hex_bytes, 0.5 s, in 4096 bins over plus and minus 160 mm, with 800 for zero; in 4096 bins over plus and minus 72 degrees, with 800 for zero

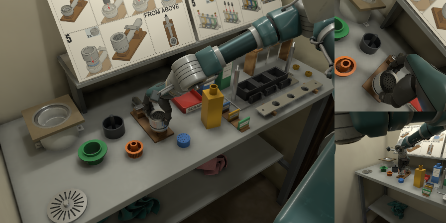R -43 604 676, 0 100 0, -71 0 70, 52, tips 18 14 124, 25 81 125, 7 82 125, -10 43 56, -22 42 51. Camera 680, -2 66 76, 100 3 0

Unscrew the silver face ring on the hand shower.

8058097F47FD7FD6419C47F47F88068067F18047FA7E27F9800800800800800800
